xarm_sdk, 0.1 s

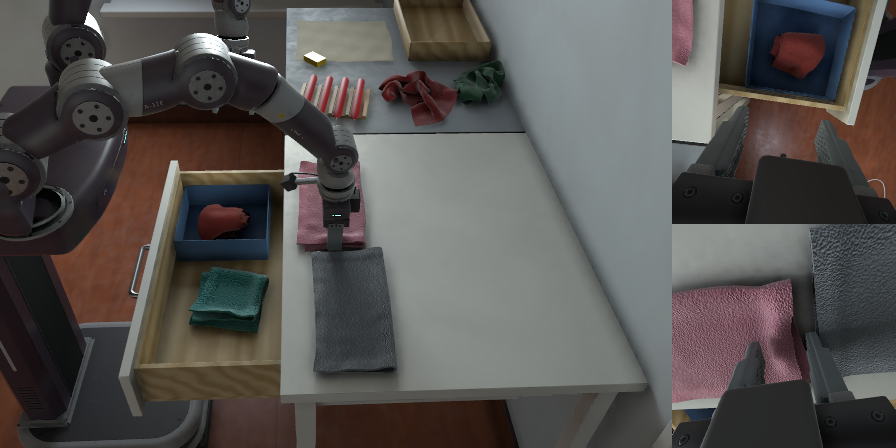R 557 -56 163, 0 10 -100, 0 -100 -10, 44. L 347 244 273, -5 -28 -96, -100 3 4, 69. Base. Camera 493 -956 1015, 5 74 -67, 100 -5 2
right.set_servo_cartesian([556.5, -56.3, 162.9, -174.5, 0.3, 0.1])
right.set_gripper_position(394)
left.set_servo_cartesian([347.4, 244.4, 272.8, 177.4, -16.0, -90.8])
left.set_gripper_position(624)
base.move(0.0, 0.0, 0.0)

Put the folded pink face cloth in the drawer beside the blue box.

right.set_servo_cartesian([557.2, -56.8, 168.0, -174.1, 0.5, 0.1])
left.set_servo_cartesian([347.2, 244.5, 272.8, 177.4, -16.0, -90.8])
base.move(0.2, -0.3, 0.0)
